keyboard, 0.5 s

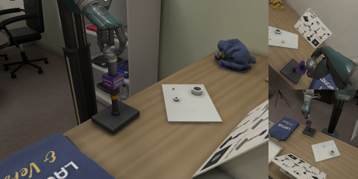R -76 238 653, 1 100 0, 85 -1 -52, 48, tips 15 12 124, 24 75 125, 6 75 125, -10 40 66, -22 39 60. Camera 519, -1 51 86, 100 1 0

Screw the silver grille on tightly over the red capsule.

> a1 f1 e40 x18 thumb 1 13 -1 index -1 -4 -1 middle 0 -4 -2 ring 0 0 -3 little 0 0 -2
